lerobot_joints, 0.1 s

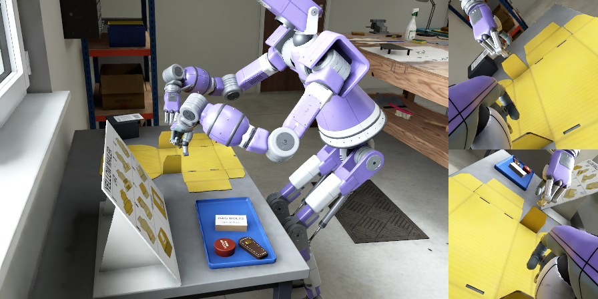R joints 74 29 -28 84 74 -88 -55, 558 -132 85, 5 2 -100, 14 99 3, 28, tips 16 17 106, 16 77 108, 7 43 74, -10 40 66. L joints 71 28 -26 90 69 -85 -54, 559 121 87, 14 -1 -99, -14 99 -3, 28, tips 16 -17 107, 16 -77 107, 6 -43 74, -10 -40 66. Torso joints 360. Base. Camera 703 1444 655, -20 -90 -39, -98 21 2
{"right_j1.pos": 73.7, "right_j2.pos": 28.7, "right_j3.pos": -27.8, "right_j4.pos": 84.4, "right_j5.pos": 73.6, "right_j6.pos": -87.5, "right_j7.pos": -54.9, "right_grip.pos": 29, "right_thumb_x.pos": 16.1, "right_thumb_y.pos": 17.4, "right_thumb_z.pos": 106.4, "right_index_x.pos": 16.0, "right_index_y.pos": 76.5, "right_index_z.pos": 107.7, "right_middle_x.pos": 6.5, "right_middle_y.pos": 43.3, "right_middle_z.pos": 74.2, "right_ring_x.pos": -9.8, "right_ring_y.pos": 40.4, "right_ring_z.pos": 66.0, "left_j1.pos": 70.6, "left_j2.pos": 27.6, "left_j3.pos": -25.9, "left_j4.pos": 90.0, "left_j5.pos": 68.6, "left_j6.pos": -85.4, "left_j7.pos": -54.2, "left_grip.pos": 30, "left_thumb_x.pos": 15.7, "left_thumb_y.pos": -16.7, "left_thumb_z.pos": 106.6, "left_index_x.pos": 16.1, "left_index_y.pos": -76.9, "left_index_z.pos": 107.5, "left_middle_x.pos": 6.3, "left_middle_y.pos": -43.3, "left_middle_z.pos": 74.0, "left_ring_x.pos": -9.9, "left_ring_y.pos": -40.3, "left_ring_z.pos": 65.6, "t1.pos": 359.5, "forward.pos": 0.0, "left.pos": 0.0, "turn_left.pos": 0.0}

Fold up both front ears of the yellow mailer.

{"right_j1.pos": 62.8, "right_j2.pos": 35.9, "right_j3.pos": -22.0, "right_j4.pos": 99.2, "right_j5.pos": 77.4, "right_j6.pos": -86.4, "right_j7.pos": -48.8, "right_grip.pos": 29, "right_thumb_x.pos": 15.6, "right_thumb_y.pos": 17.0, "right_thumb_z.pos": 106.9, "right_index_x.pos": 16.0, "right_index_y.pos": 76.5, "right_index_z.pos": 107.7, "right_middle_x.pos": 6.6, "right_middle_y.pos": 43.7, "right_middle_z.pos": 73.6, "right_ring_x.pos": -9.8, "right_ring_y.pos": 40.2, "right_ring_z.pos": 65.6, "left_j1.pos": 61.3, "left_j2.pos": 34.1, "left_j3.pos": -21.9, "left_j4.pos": 103.0, "left_j5.pos": 73.0, "left_j6.pos": -84.9, "left_j7.pos": -46.8, "left_grip.pos": 29, "left_thumb_x.pos": 15.8, "left_thumb_y.pos": -16.5, "left_thumb_z.pos": 106.6, "left_index_x.pos": 16.0, "left_index_y.pos": -77.0, "left_index_z.pos": 107.5, "left_middle_x.pos": 6.3, "left_middle_y.pos": -43.4, "left_middle_z.pos": 73.7, "left_ring_x.pos": -9.9, "left_ring_y.pos": -40.4, "left_ring_z.pos": 65.3, "t1.pos": 359.6, "forward.pos": 0.1, "left.pos": 0.0, "turn_left.pos": 0.0}
